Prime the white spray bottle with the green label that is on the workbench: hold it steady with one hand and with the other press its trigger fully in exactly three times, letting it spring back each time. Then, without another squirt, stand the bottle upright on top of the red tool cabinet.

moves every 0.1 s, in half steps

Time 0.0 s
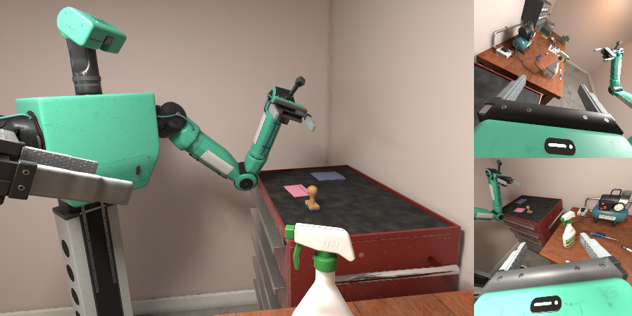C513 R465522321571540557563500422110e363559324 L540524462505529404408464484110e502588547

R498498502 L498498502
R498492502 L498492502
R498480502e504480501 L498480502e502480498
R498462502e504464501 L498462502e500464498
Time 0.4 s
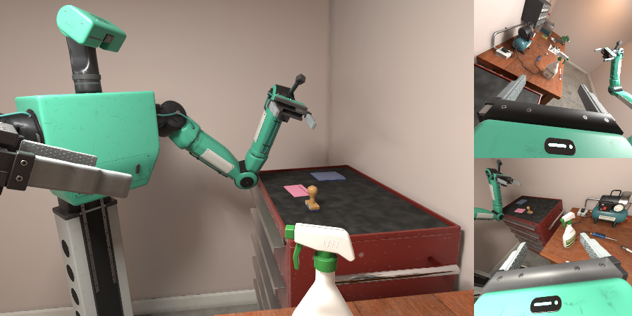C513 R465519321571540557563500422110e363557324 L541521462505529404408464484110e503587547

R496450501e504452501 L496450501e502452498
R496448501e506452499 L496448501e506450499
R498450500e506454499 L498450500e506454499
R500460500e504460501 L498460500e500460498
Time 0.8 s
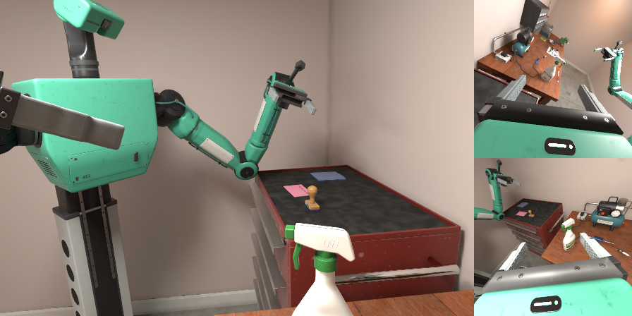C513 R465508321571540557563500422110e364547324 L540510462505529404408464484110e503576547

R498478502e499472504 L498476502e492474497
hold
hold
hold
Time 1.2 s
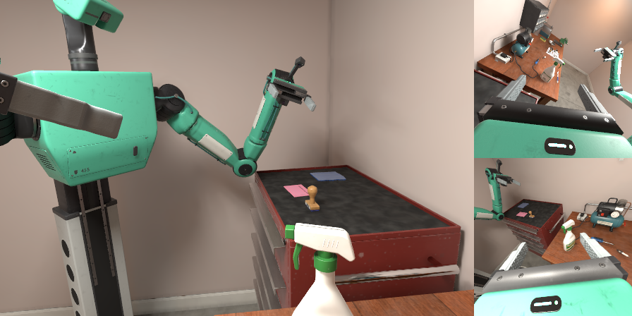C513 R465507321571540557563500422110e363544325 L540509462505529404408464484110e502573546

hold
R499500504 L497500496
R504514513500506500500 L492504467508492503500
R509530521500512500500 L489510432516484504500
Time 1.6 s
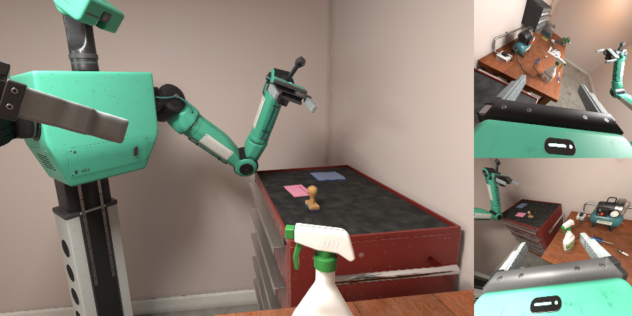C513 R466509323573540555560500420110e363545325 L540510458508533406409463479110e503572546

R515544528500518500500 L485514409519480507500e541464479
R516550532500520500491 L483518399521478507500e549462460
R518554535500520500500 L483518395521476507500e556458439
R520554535500520500478 L483518395521476507500e555460418
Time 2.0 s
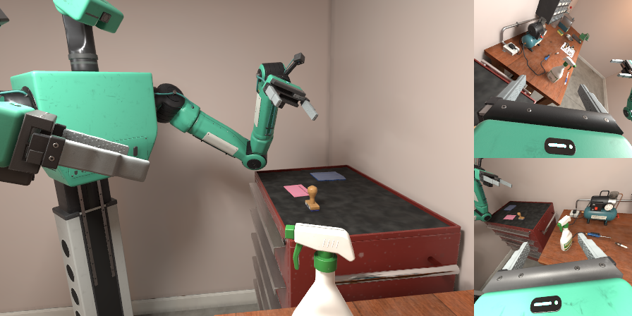C513 R470521330580541544548500412092e357553328 L537514436521547415416464459110e513564539

R519554537500522500500 L481518395521476509500e549462397
R518554537500522500485 L481516395523476509500e543464383
R518554537500520500500 L481516397523476507500e532466373
R518554537500520500485 L479516396523478507495e522466372
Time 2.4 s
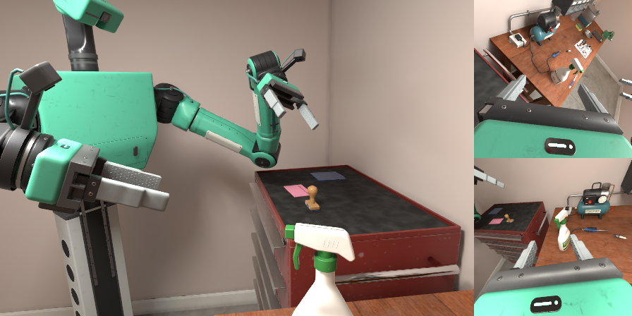C513 R475533337586541531534500406061e352560332 L534518414531562428427467440108e522556516

R519554537500522500500 L479516396521478507500e519452381
R519554537500522500485 L479516398521476507497e523428400
R522554535500520500500 L480516401521476507500e523408412
R524554535500520500485 L480516401521478507497e517400413
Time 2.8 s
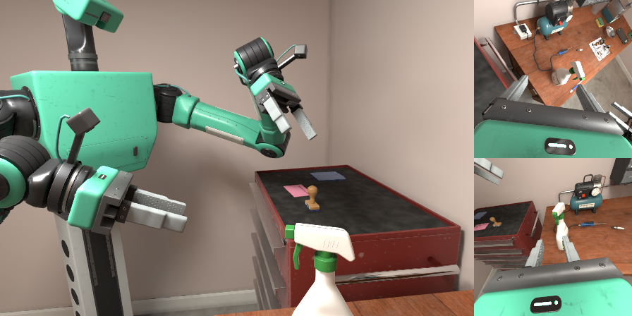C513 R480545345590541517519500402031e350567337 L530522391538575446441475424099e527542494

R526554534500522500500 L480516401521478509500e504400404
R528554532500522502486 L480516401521476509496e487414394
R533552526500520502500 L480518401521476509500e474420390
R535548525498520500491 L482522401521478509497e460430388
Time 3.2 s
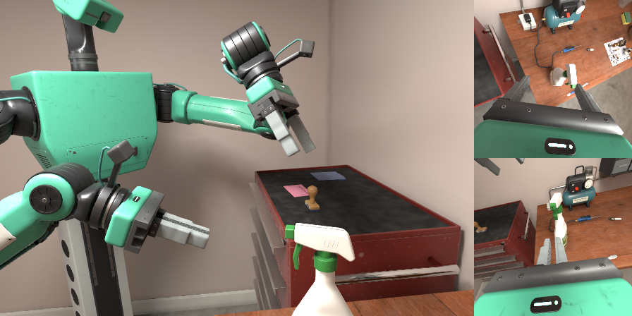C513 R486556350591542503503500400000e354577345 L527527369541584466456485411092e525523472

R536542521498520500500 L486524403521478509500e444450386
R534536516500518500500 L488530408521478507500e428464382
R535526507500514500500 L490536420519480507500
R534520502500512500500 L496540435515484506496
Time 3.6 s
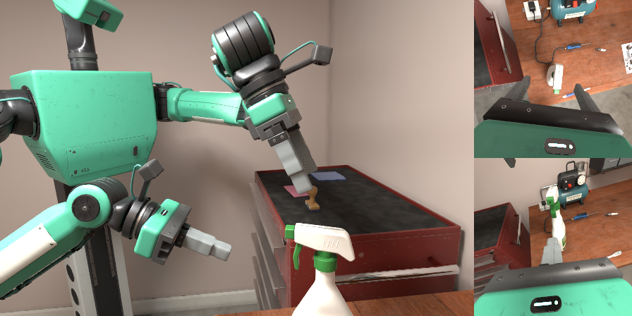C513 R494564353591542492491500400000e362584354 L525534350540590486472498404088e512514449

R530512502 L505542458509490505500
R524508501500504502500 L509538477
R514500502 L507524493500498500500
L502508500
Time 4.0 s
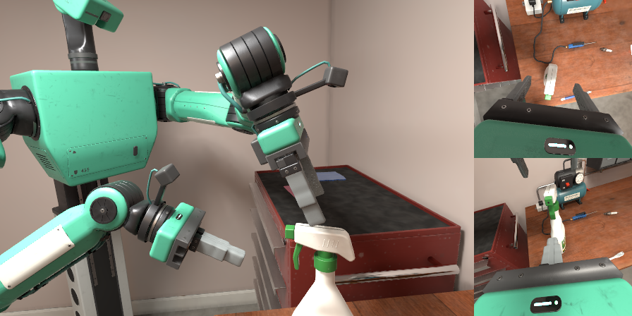C513 R499566352590543490488500401000e367586356 L527540345540591491475501403088e505514441

R499496504
hold
hold
R500498502
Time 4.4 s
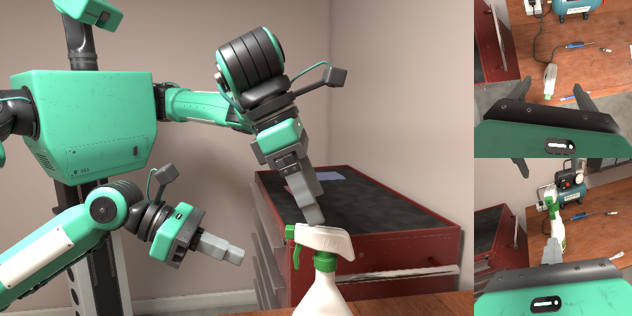C513 R498566352590542490489500401000e367586356 L526540345540591490475501403088e505514441

L501498506
R499496504 L499496508
hold
hold
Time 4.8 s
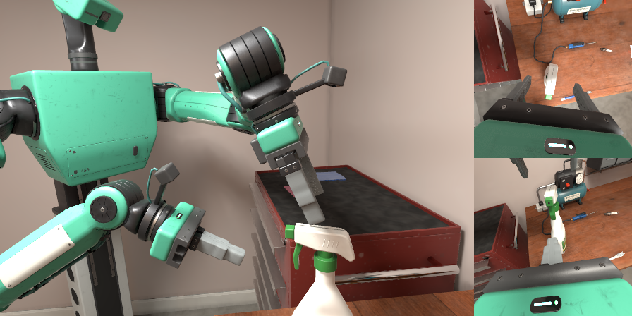C513 R499565352590542490489500401000e367586356 L526540346540591490475500403088e505514441

L499498504
hold
R506498501 L506510503
R522496499 L520536503
R541496495 L532558500500500500482
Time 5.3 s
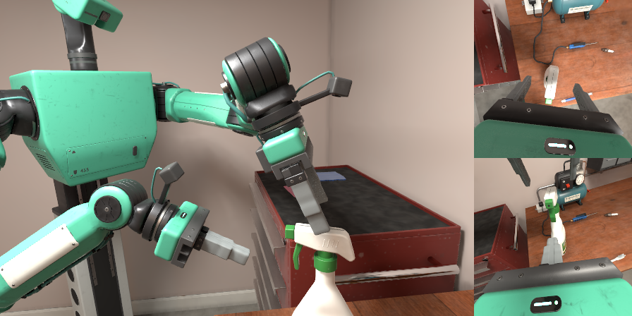C513 R502565352590542490489500401000e369585356 L529545345540591490475501403088e505515442

R551498492 L534566498
R551498494 L529558498498502500464
R541496495 L518546500
R529494498 L510528501
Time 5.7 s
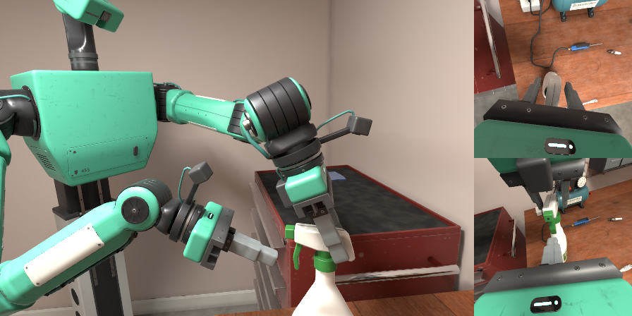C513 R512565350590543490489500401000e378583357 L535557344539591490474500403050e505521442

L504512502
R502498502 L500500502500500500500
hold
L498496504500500500460
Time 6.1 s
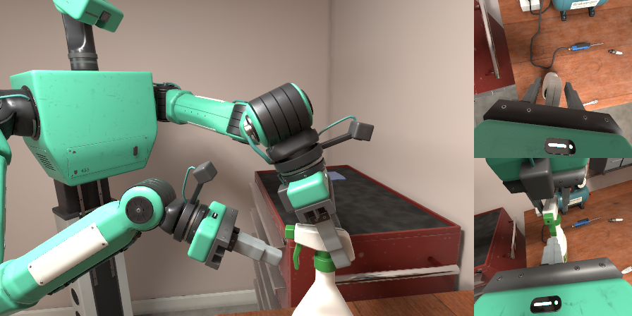C513 R513565350590542490489500401000e380583357 L535558344539591490475500403049e505521442

L498498504500500500460
L499498504500500500460
hold
L499498504
hold
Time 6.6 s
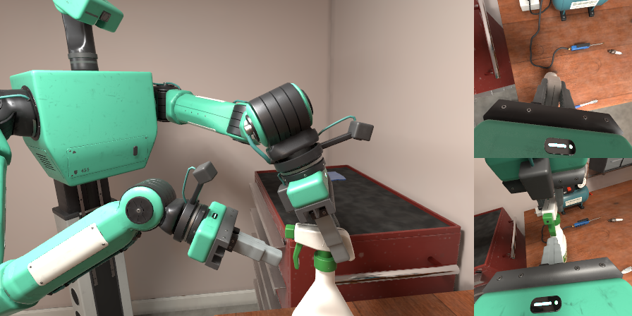C513 R513565350590542490489500401000e380583357 L535558344539591489475500403024e505521442

hold
R508506501
R516512502500502500500
R522508501
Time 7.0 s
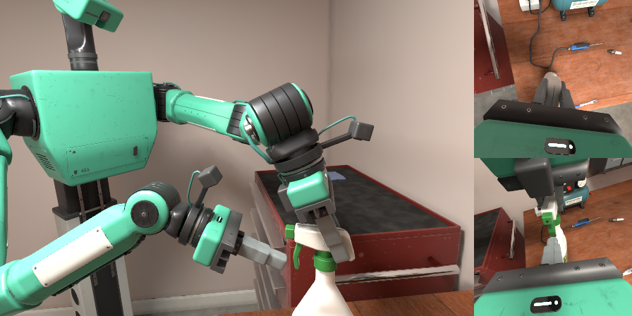C513 R515567350590542489488500401000e381583358 L535558344539591489475500403024e505521442

R525500497 L497498506
R525496495 L495498505
R525494495 L493500505
R525490495 L491500505
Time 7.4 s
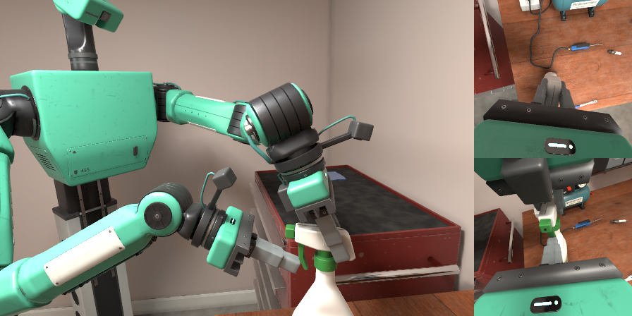C513 R520567348589543489488500401000e385581358 L535558344539591489475499403024e505521443

R523490497 L489500507502500500500
R516486498
hold
hold
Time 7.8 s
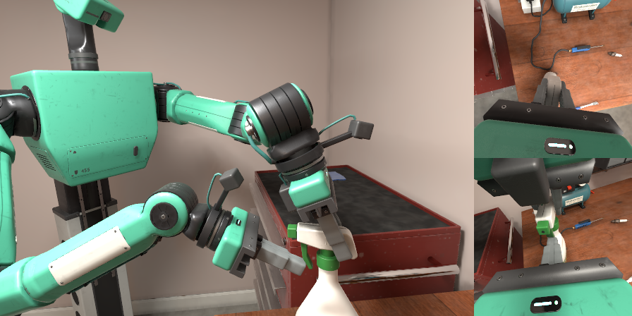C513 R521568348589545489488501401000e387581358 L536558345541591490476500403024e506521443

hold
R500486502 L486502502
R489486505 L488500500
R479492507 L490500501
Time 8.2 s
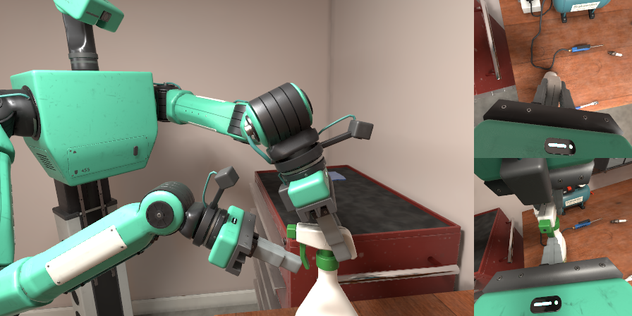C513 R519567349589544489488500401000e386581358 L536558344540591490475500403024e505521443

R473494509499502496500 L494500501
R477498507
R487500506
R502498502
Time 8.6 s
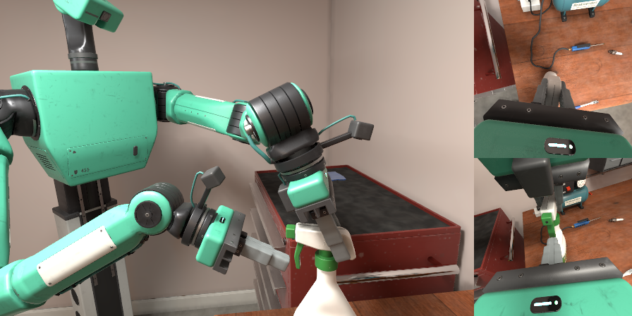C513 R516567350590542488487500401000e382583358 L535558344540591490475500403024e505521442

R516496498 L496500503
R525496495 L494500503
R527496495 L491500505
R525492495 L489500505
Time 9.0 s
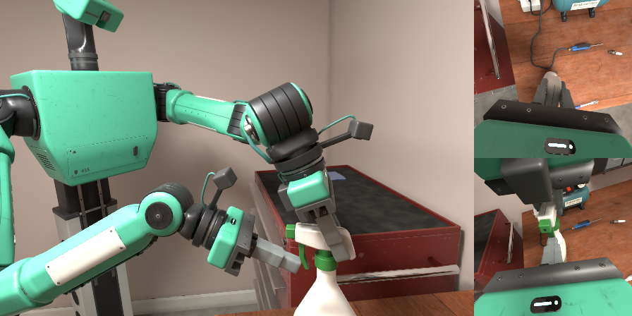C513 R520567348590543488487500401000e386582359 L535558344540591490475500403024e505521442

R521490497 L487502504
R516484498
R512482500
hold
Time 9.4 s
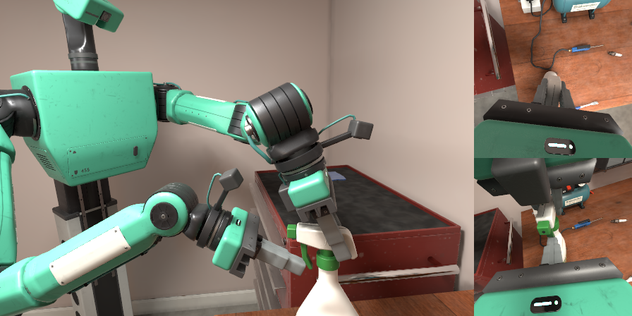C513 R521568348589544489487500401000e387581358 L536558345541591490475500403024e505521443

hold
R500484502 L486502502
R489486505 L490502503
R479492507 L492500501
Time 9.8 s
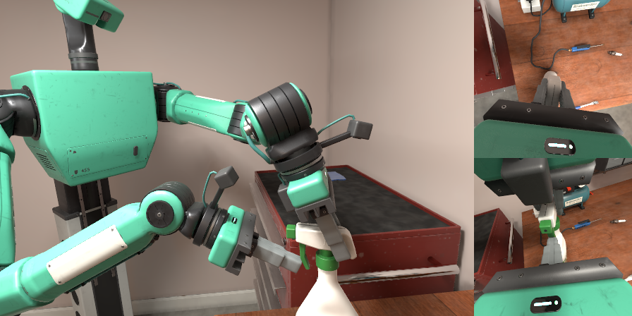C513 R519567349589543488487500401000e386581358 L536558344540591490475500403024e505521443

R473496509 L496500501
R477498507
R485498504
R502498502
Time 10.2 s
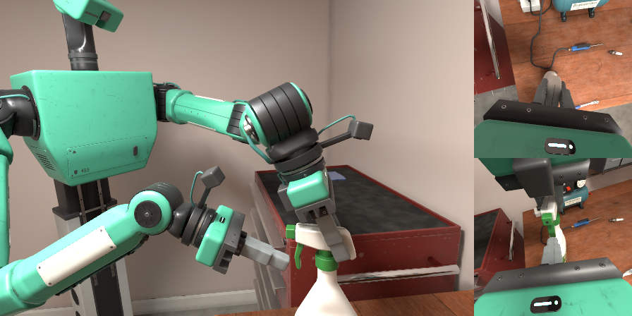C513 R515567349590542488487500401000e382583358 L535558344540591490475500403024e505521442

R516498498
R525496495 L493500505
R527494495 L491502505
R525490495 L489502505
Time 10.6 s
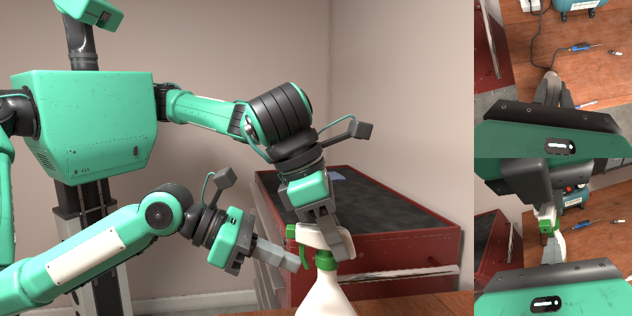C513 R520567348590543488487500401000e386582359 L535558344540591490475500403024e505521442

R521490497 L487502504
R514488498
R512484500
hold
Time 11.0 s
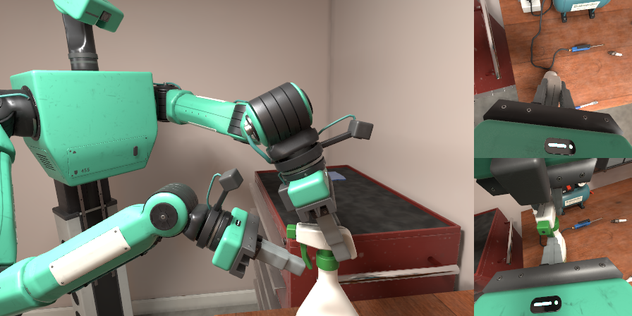C513 R521568348589544489487500401000e387581358 L536558344540591490475500403024e505521443

hold
R500484502 L488502502
R487486504 L490502503
R475492509 L492502501
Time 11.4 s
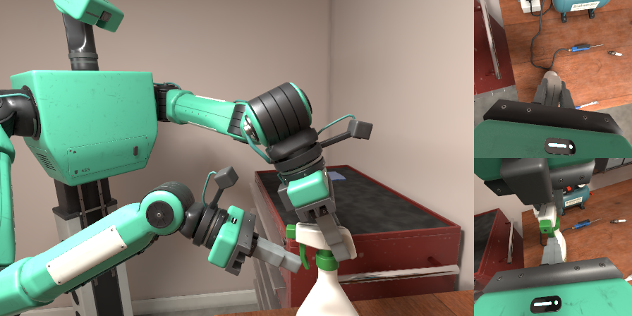C513 R519567349589543488487500401000e386581358 L536558344540591490475500403024e505521443

R462496511 L496496501
R450498516 L496476503
R433500522500500498528 L501450506
R420496528 L501416508
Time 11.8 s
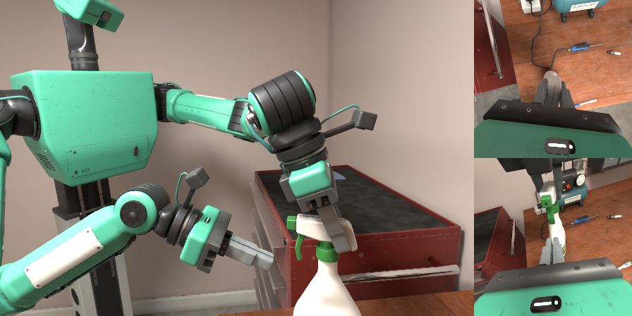C513 R507567352590542488487500401014e377585359 L536553344539592491475501403024e505519442

R413496533500500500540 L500392512
R413496533498500500540 L503386523
R419498532498500500540 L512392536e514456514
R430500529500500500531 L523412555
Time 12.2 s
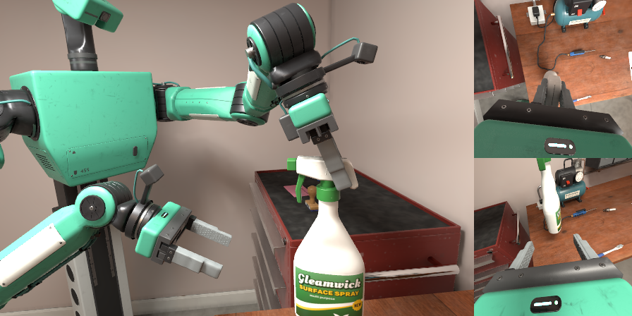C513 R490567358590542488487500401092e361589360 L537531350539592490474501403024e508509444

R442500527500498500527 L533430575
R453498524 L541456592
R463498519500500502500e470498496 L544474600
R480498512 L543490604e559508592
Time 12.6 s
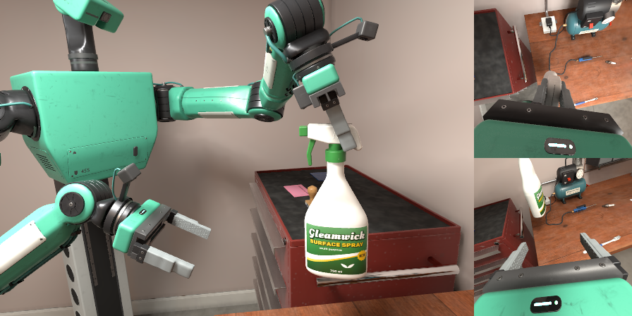C513 R480567362590542488487500401110e352590361 L546523368539591490474500403024e519508458

L541494602e554500596
R498498502e504498499 L541496602e548486601
L541496602e540488600
L541494604e532500595
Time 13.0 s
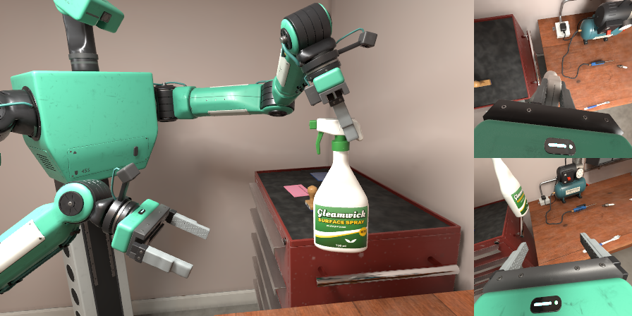C513 R480567362590542488487500401110e351590360 L555524390539591490474500403024e530506480

L539492604e527510590
L539494602e521508589
L540494600
L540494600
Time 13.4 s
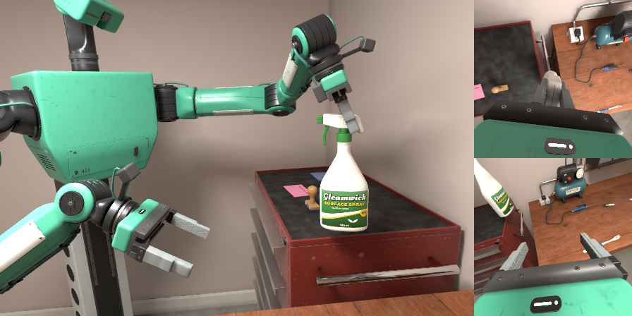C513 R480567362590542489487500401110e351590360 L564524411539591490474500403024e534508500

L540494600
L540492600
L538492600
L536498597
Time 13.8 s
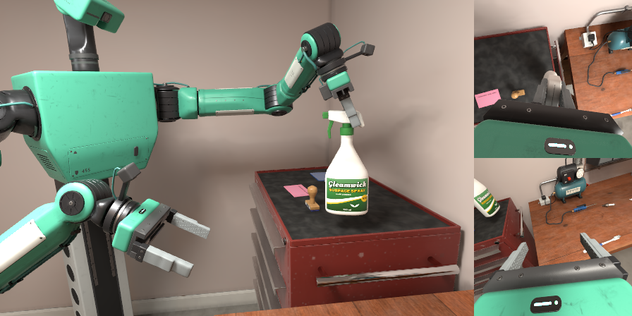C513 R481567362590542489487500401110e351590360 L573524432539591490475500403024e535510520

L533506589
L526524568
L513542542
L503546521
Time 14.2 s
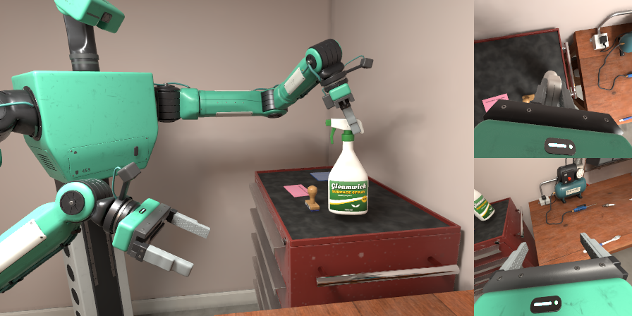C513 R481567362590542488487500401110e351590360 L579532445540591489475500403024e532513534

L497536506
L494516499
hold
hold
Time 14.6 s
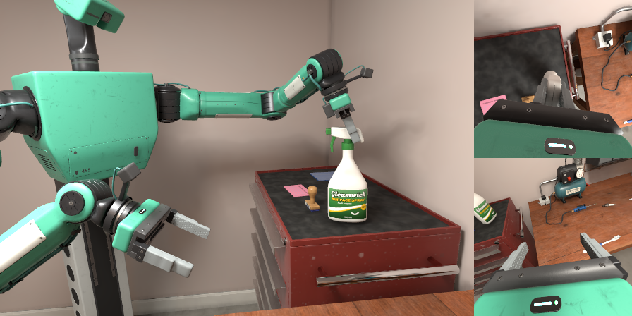C513 R481567362590542488487500401110e351590360 L579536445539591490475500403024e532515536

hold
hold
L494490499
R494500499 L490490497
R492498499 L490490497
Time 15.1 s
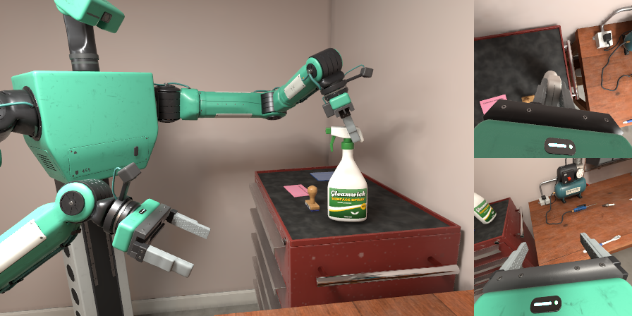C513 R481567362590543488487500401110e351590360 L579536445539591490475500403024e532515536

hold
hold
hold
L494494499
L494498499
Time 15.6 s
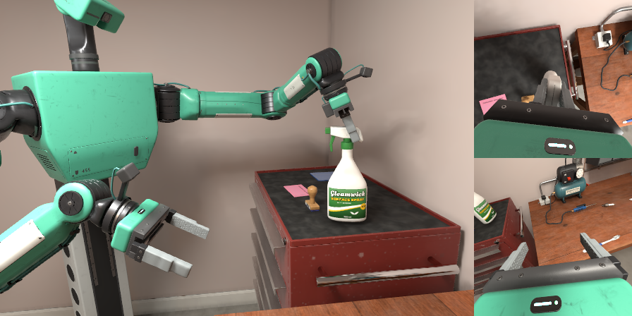C513 R480567362590543488487500401110e351590360 L578536445539591490475500403024e532515535

L494502501
L494504501
L496504501
L496504499
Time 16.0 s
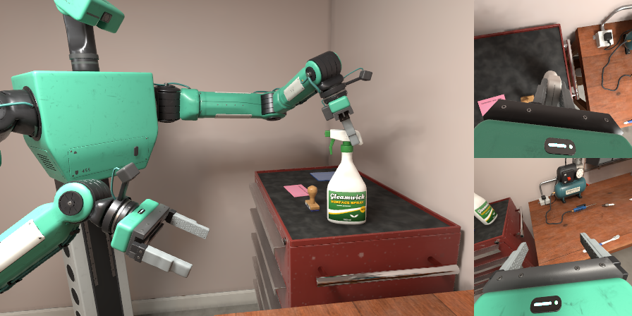C513 R480567362590542488487500401110e351590360 L578538445539591490475500403024e532516536

L494504499
L494492499
hold
hold
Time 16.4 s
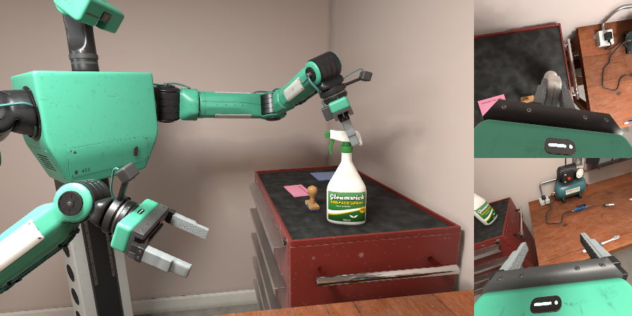C513 R480567362590542488487500401110e351590360 L578538445539591490475500403024e532516536

L496492501
hold
hold
L496496499500500500537
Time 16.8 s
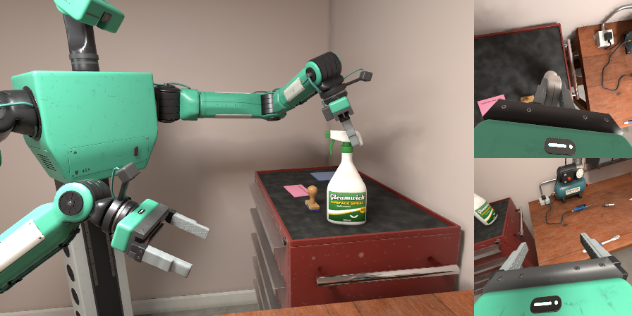C513 R480567362590542488487500401110e351590360 L578538445539591490475500403024e532516536

hold
hold
hold
L496500499500500500520
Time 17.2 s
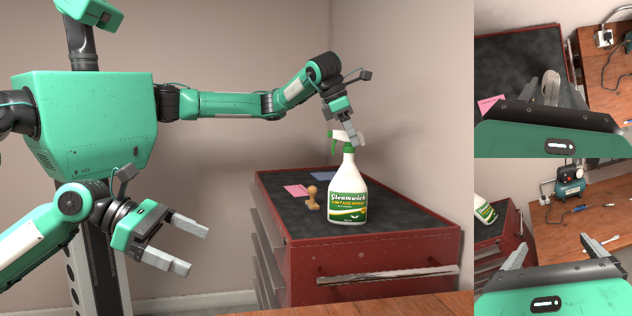C513 R480567362590542488487500401110e351590360 L578538445539591490475500403061e532516536

L490484503
L481462506500500500523
L471438506
L465424508500500500509
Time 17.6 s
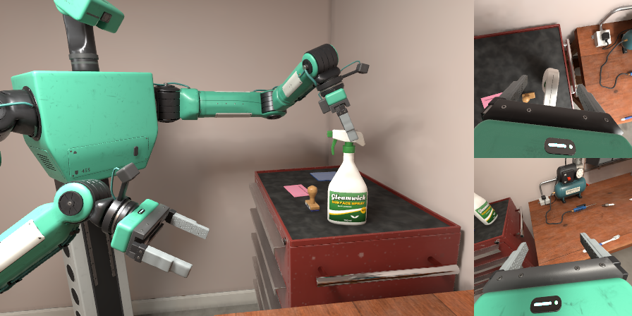C513 R480567362590542488487500401110e351590360 L575531446539592490475500403103e532514536

L465420508
L465422508
Re500500498 L469430508e503466492
L473440507e501460496
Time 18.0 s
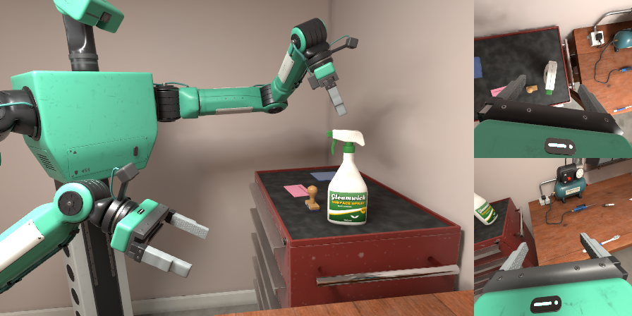C513 R480567362590542488487500401110e351590360 L568515447539592490475500403110e532507535

L481460504e500470498
Re504502499 Le500484498
L496498501
hold
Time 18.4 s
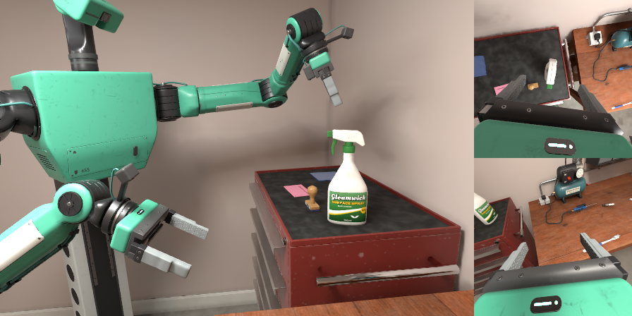C513 R480567362590543488487500401110e351590360 L566511448539592490475500403110e532503535

hold
hold
hold
hold
L498500500
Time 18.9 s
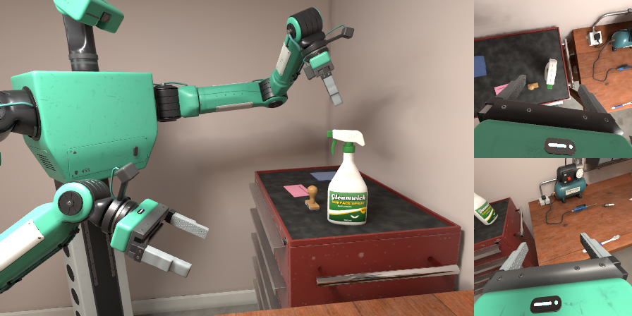C513 R480567362590542488487500401110e351590360 L566511448539592490475500403110e532503535

hold
hold
hold
hold
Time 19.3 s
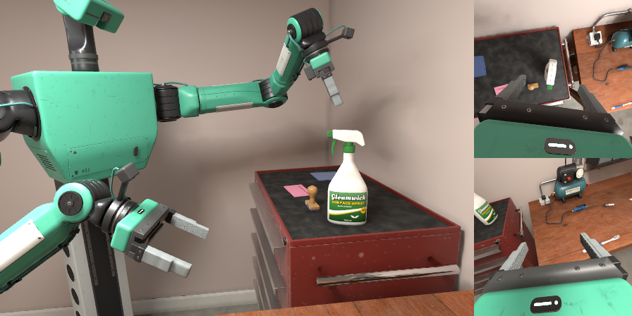C513 R480567362590542488487500401110e351590360 L566511448539592490475500403110e532503535

hold
hold
hold
hold
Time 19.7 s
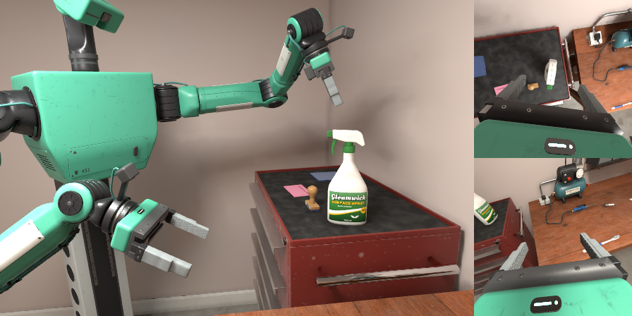C513 R480567362590542488487500401110e351590360 L566511448539592490475500403110e532503535

done
